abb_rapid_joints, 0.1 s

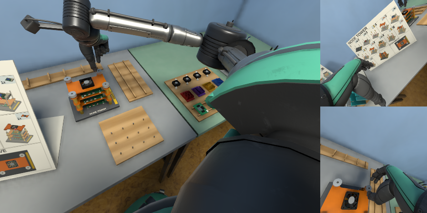R joints 77 51 -68 108 41 -96 82, 557 -238 148, 2 -1 -100, 83 -56 2, 31, tips 15 24 124, 24 69 125, 6 69 125, -10 40 62, -21 40 55. L joints 59 116 -50 126 115 -48 -17, 383 372 213, 0 0 -100, -88 48 0, 96, tips 15 12 123, 21 -106 124, 4 -106 125, -13 -107 122, -28 -104 102. Torso joints 238. Base. Head -46 46. Camera 112 -57 483, 38 -50 -78, -71 -70 9
T_ROB_R: MoveAbsJ [76.8,51.4,-67.8,108.1,41.0,-95.8,82.3], vmax, fine, tool0;
T_ROB_R: g_MoveTo 30.6;
T_ROB_R: Set_thumb [15.4,23.7,124.1];
T_ROB_R: Set_index [23.5,69.3,125.4];
T_ROB_R: Set_middle [5.8,69.5,125.4];
T_ROB_R: Set_ring [-9.6,40.2,61.6];
T_ROB_R: Set_little [-21.4,39.8,55.5];
T_ROB_L: MoveAbsJ [58.9,115.9,-50.3,126.5,115.5,-48.1,-17.4], vmax, fine, tool0;
T_ROB_L: g_MoveTo 96.0;
T_ROB_L: Set_thumb [15.1,12.0,123.1];
T_ROB_L: Set_index [21.1,-105.7,124.2];
T_ROB_L: Set_middle [4.0,-106.2,125.3];
T_ROB_L: Set_ring [-12.5,-106.9,121.5];
T_ROB_L: Set_little [-28.1,-104.4,102.2];
Set_torso [237.6];
Set_base [0.0,0.0,0.0];
Set_head [-45.8,46.1];

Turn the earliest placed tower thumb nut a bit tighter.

T_ROB_R: MoveAbsJ [77.0,51.3,-67.5,108.1,41.3,-96.2,82.1], vmax, fine, tool0;
T_ROB_R: g_MoveTo 30.2;
T_ROB_R: Set_thumb [15.5,23.8,124.5];
T_ROB_R: Set_index [23.5,69.5,125.5];
T_ROB_R: Set_middle [5.2,68.9,124.6];
T_ROB_R: Set_ring [-9.6,40.2,64.4];
T_ROB_R: Set_little [-21.2,38.4,59.0];
